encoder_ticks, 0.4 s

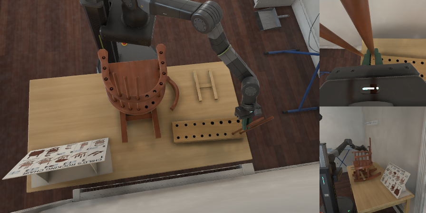R joints 32 75 37 -38 39 61, 708 -574 214, 24 -61 -75, -93 -36 0, 10. Torso joints 452. Base. Camera 231 -891 1303, 3 32 -95, 99 12 7
2416,2907,2464,1615,2493,2737,10,452,0,0,2048

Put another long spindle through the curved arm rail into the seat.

2414,2876,2456,1638,2527,2703,0,452,0,0,2048
